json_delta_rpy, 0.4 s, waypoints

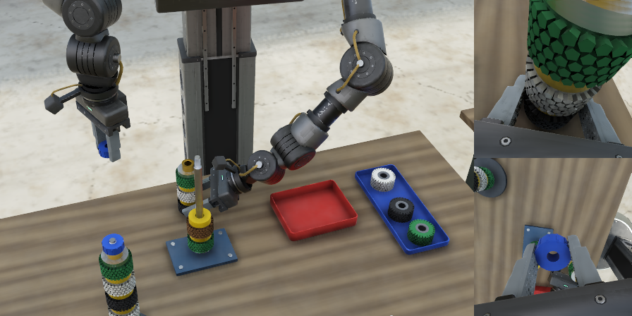R 518 -312 1079, 0 0 -100, -87 -50 0, 35. L 387 -151 787, -14 -85 -50, -99 16 0, 56. Camera 1532 -260 1890, -75 15 -64, 19 98 1

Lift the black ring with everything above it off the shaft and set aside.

{"right": {"position": {"x": -0.2, "y": 0.1, "z": 0.1}, "grip": 0.23}, "left": {"position": {"x": -0.4, "y": 0.7, "z": -8.0}, "grip": 0.42}}
